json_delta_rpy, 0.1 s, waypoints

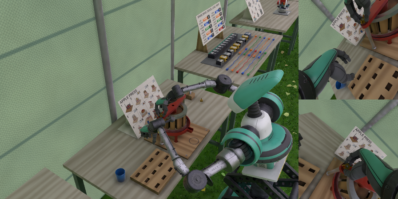R 613 144 253, 0 0 -100, 100 1 0, 15, tips 14 32 123, 24 62 126, 6 61 125, -11 43 56, -22 42 51. L 559 334 217, 0 0 -100, -91 42 0, 42, tips 15 -18 124, 24 -75 125, 6 -75 125, -10 -40 66, -21 -39 60. Base. Camera -153 1270 1309, 50 -65 -57, -81 -58 -4

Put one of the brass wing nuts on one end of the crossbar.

{"right": {"position": {"x": -0.2, "y": 0.7, "z": -1.2}, "rotation": {"roll": -0.1, "pitch": 0.2, "yaw": -0.1}, "grip": 0.19, "thumb": {"thumb_x": 0.1, "thumb_y": -2.0, "thumb_z": 0.0}, "index": {"index_x": 0.0, "index_y": 1.9, "index_z": -0.7}, "middle": {"middle_x": 0.0, "middle_y": 1.2, "middle_z": -0.2}, "ring": {"ring_x": -0.2, "ring_y": 0.3, "ring_z": -0.2}, "little": {"little_x": 0.6, "little_y": -0.3, "little_z": 0.4}}, "left": {"position": {"x": 0.1, "y": 0.1, "z": -0.5}, "rotation": {"roll": 0.2, "pitch": -0.1, "yaw": 0.1}, "thumb": {"thumb_x": -0.1, "thumb_y": -0.9, "thumb_z": -0.2}, "index": {"index_x": 0.0, "index_y": -0.5, "index_z": -0.1}, "ring": {"ring_x": 0.0, "ring_y": -0.1, "ring_z": 0.0}, "little": {"little_x": 0.3, "little_y": 0.1, "little_z": 0.1}}, "base": {"forward": -0.5, "left": 0.7, "turn_left": 0.0}}
